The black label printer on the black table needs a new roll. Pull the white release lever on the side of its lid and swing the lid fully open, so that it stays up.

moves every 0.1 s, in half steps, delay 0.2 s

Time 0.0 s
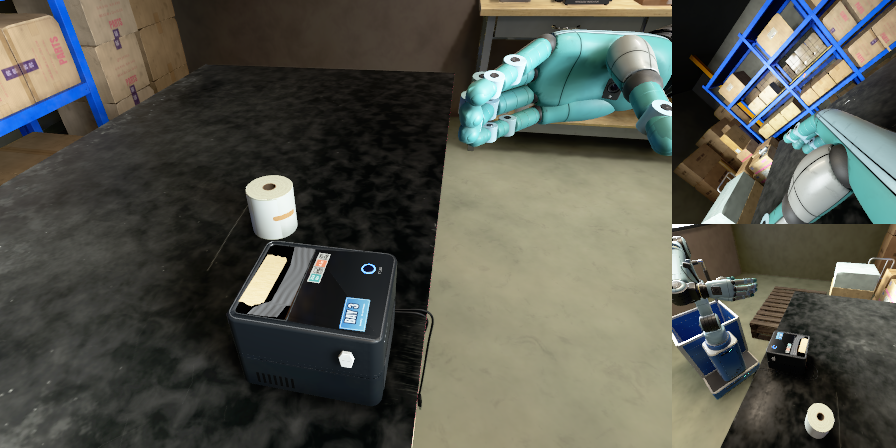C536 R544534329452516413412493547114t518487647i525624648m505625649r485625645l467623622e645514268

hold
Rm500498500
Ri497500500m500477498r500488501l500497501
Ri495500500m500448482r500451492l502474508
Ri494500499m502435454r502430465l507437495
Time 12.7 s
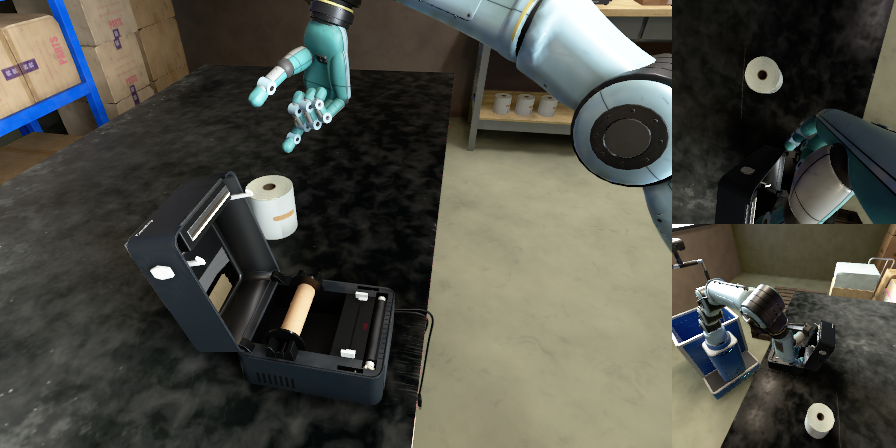C536 R475565406439550439526586544065t518499648i518612649m507552588r488549578l475547571e576546350

hold
hold
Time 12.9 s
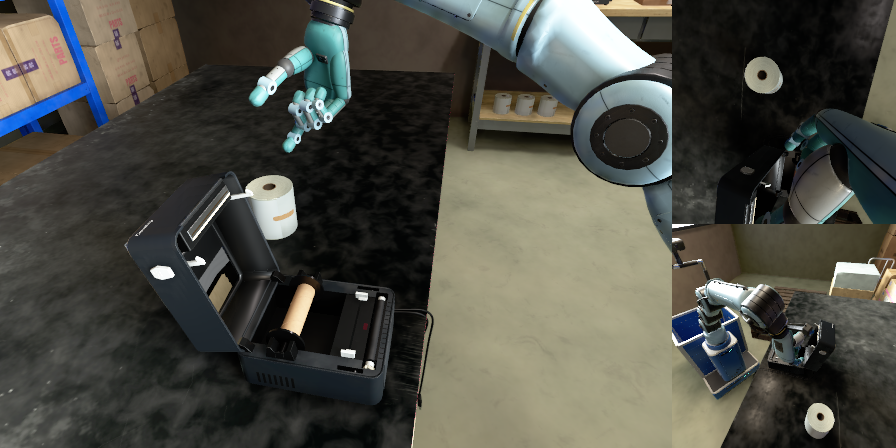C536 R475565406439550439526586544065t518499648i518612649m507552588r488548579l475547571e576546350

hold
hold
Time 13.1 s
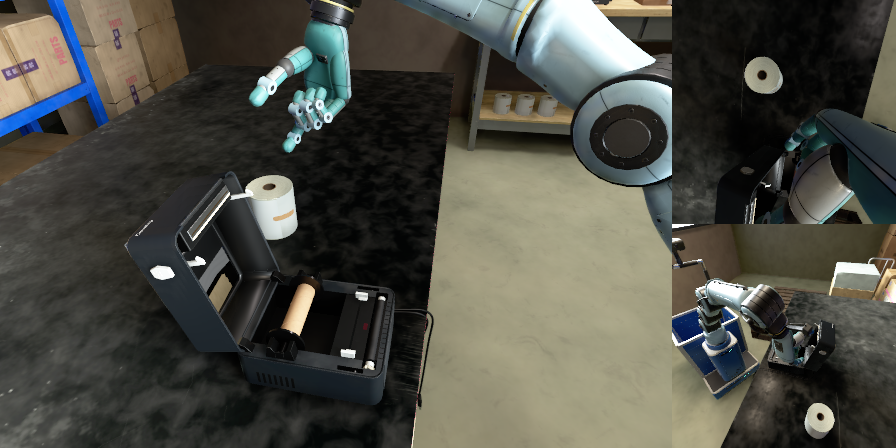C536 R475565406439550439526586544065t518499648i518612649m507552588r488548579l475547571e576546350

hold
hold
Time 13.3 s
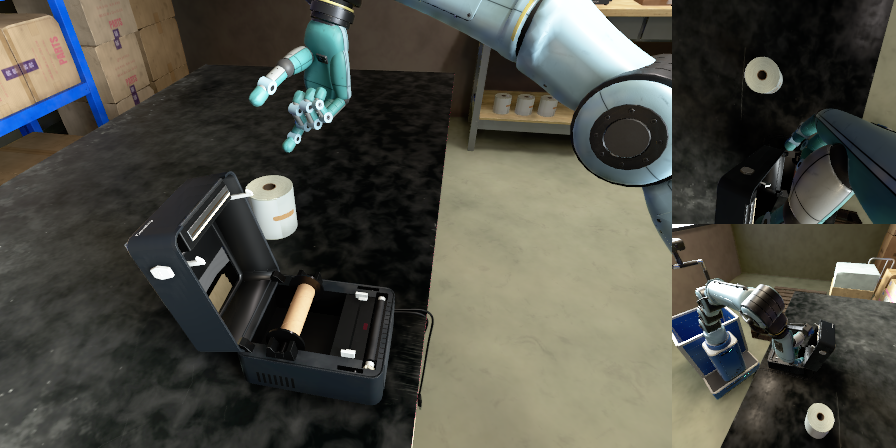C536 R475565406439550439526586544065t518499648i518612649m507552588r488548579l475547571e576546350

done
